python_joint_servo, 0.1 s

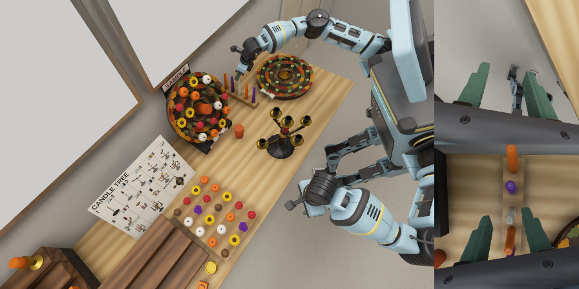R joints 131 36 -113 60 -88 71 50, 702 -369 193, 31 -14 -94, -43 -90 -1, 39. L joints 128 57 -84 92 -83 105 -137, 519 361 270, 0 0 -100, 10 -99 0, 44. Torso joints 416. Base. Camera 750 533 1113, 8 -46 -88, -99 3 -11
right.servo_j([2.278, 0.623, -1.965, 1.048, -1.529, 1.235, 0.871])
right.gripper.move(0.039)
left.servo_j([2.227, 0.988, -1.472, 1.604, -1.445, 1.838, -2.398])
left.gripper.move(0.044)
torso.move(0.416)
base.move(0.000, 0.000, 0.000)

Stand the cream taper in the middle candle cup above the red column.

right.servo_j([2.269, 0.624, -1.966, 1.051, -1.533, 1.225, 0.876])
